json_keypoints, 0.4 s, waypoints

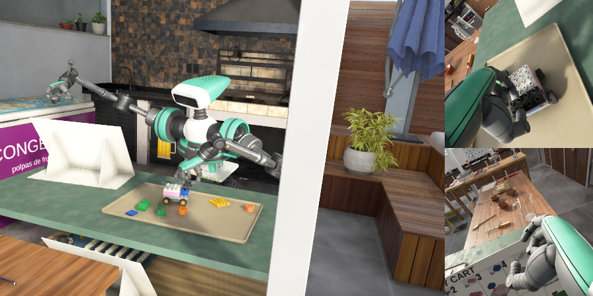R 580 -421 338, 20 80 -57, 97 -25 -1, 22, tips 16 21 106, 17 73 107, 6 44 74, -10 40 66, -22 39 59. L 494 236 77, 1 -1 -100, -52 86 -1, 11, tips 17 -28 107, 18 -64 108, 7 -45 63, -10 -43 56, -22 -42 51. Base. Camera 1514 989 568, -83 -49 -25, -52 85 7
{"right": {"points": [556.3, -516.8, 406.3, 559.6, -415.8, 338.1, 600.6, -426.3, 337.6], "thumb": [16.4, 21.1, 106.3], "index": [16.7, 73.2, 107.2], "middle": [6.4, 43.5, 74.2], "ring": [-9.9, 40.4, 65.9], "little": [-21.7, 39.1, 59.5]}, "left": {"points": [493.3, 236.6, 197.1, 486.4, 248.6, 77.0, 502.2, 222.4, 77.3], "thumb": [17.3, -28.5, 107.0], "index": [17.8, -63.5, 107.9], "middle": [6.5, -44.7, 62.9], "ring": [-10.0, -43.0, 55.6], "little": [-21.9, -41.7, 51.2]}, "base": [0.0, 0.0, 0.000]}

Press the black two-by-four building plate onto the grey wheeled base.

{"right": {"points": [556.3, -516.9, 406.2, 559.4, -415.9, 338.1, 600.8, -426.5, 337.6], "thumb": [16.4, 20.9, 106.3], "middle": [6.4, 43.5, 74.3], "ring": [-9.9, 40.4, 66.0], "little": [-21.5, 39.1, 58.9]}, "left": {"points": [494.4, 243.8, 187.7, 489.5, 251.9, 67.7, 499.3, 234.4, 67.8], "thumb": [17.3, -32.7, 104.6], "index": [18.9, -56.6, 105.5], "middle": [6.6, -44.8, 62.9], "ring": [-10.1, -43.3, 55.4], "little": [-21.5, -41.7, 51.2]}, "base": [0.0, -0.1, 0.000]}
